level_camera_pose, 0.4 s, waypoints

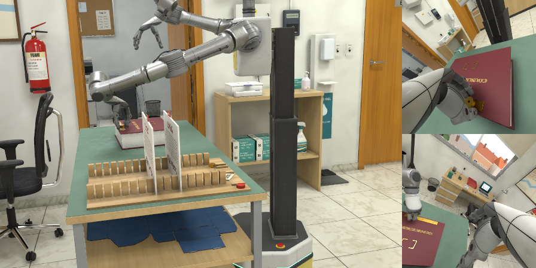R -260 50 2166, 0 100 0, -100 0 4, 104, tips 9 -10 133, 25 112 135, 7 113 135, -11 113 131. L -371 387 1903, 2 100 -1, -50 0 -86, 31, tips 15 -28 134, 26 -74 135, 7 -74 135, -11 -43 71. Base. Camera 1333, -1 23 97, 100 3 0
R435512791500600500400500504104t500500500i500500500m500500500r500500500 L407597726502600499450500414031t500500500i500500500m500500500r500500500 B500500500

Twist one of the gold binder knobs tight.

R435512792500600500400500504104 L407596726500600500476501403021t501496500i500505500m500507500
